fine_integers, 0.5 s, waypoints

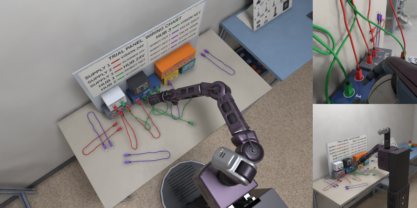R 633 -6 85, 74 1 -67, -10 99 -10, 17, tips 13 19 105, 13 60 105, 5 36 62, -8 34 55, -18 33 50. Base. Camera 132 239 1322, 33 -19 -92, -52 -85 -1
63274,-620,8508,-1650,23013,-597,1679,1302,1873,10477,1290,6001,10484,534,3622,6235,-819,3422,5536,-1790,3261,5010,0,0,0

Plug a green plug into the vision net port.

63292,-482,8508,-1652,23003,-615,1658,1331,1854,10483,1254,6042,10496,529,3641,6194,-822,3424,5492,-1725,3262,4952,2238,10691,-2576
